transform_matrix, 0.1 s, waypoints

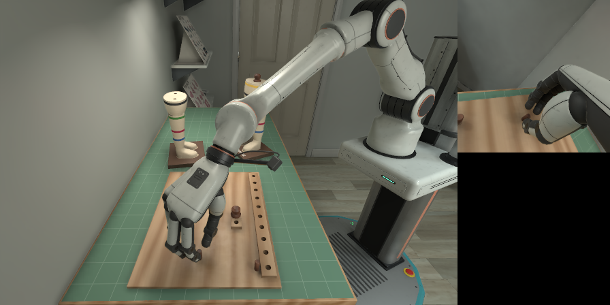R 832 121 51, 6 3 -100, 91 42 7, 19, tips 22 46 176, 33 86 178, 9 86 178, -14 57 94, -30 55 84. Base. Camera 910 464 492, -34 -79 -50, -92 39 1
matrix: -0.419 0.906 0.062 0.832 0.908 0.418 0.032 0.121 0.003 0.069 -0.998 0.051; gripper: 0.019; thumb: 0.022 0.046 0.176; index: 0.033 0.086 0.178; middle: 0.009 0.086 0.178; ring: -0.014 0.057 0.094; little: -0.030 0.055 0.084
base: 0.000 0.000 0.000

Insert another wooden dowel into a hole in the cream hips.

matrix: -0.419 0.905 0.070 0.832 0.908 0.418 0.022 0.121 -0.009 0.073 -0.997 0.039; gripper: 0.017; thumb: 0.022 0.047 0.177; index: 0.033 0.085 0.178; middle: 0.009 0.086 0.177; little: -0.029 0.055 0.084
base: 0.000 -0.001 0.001
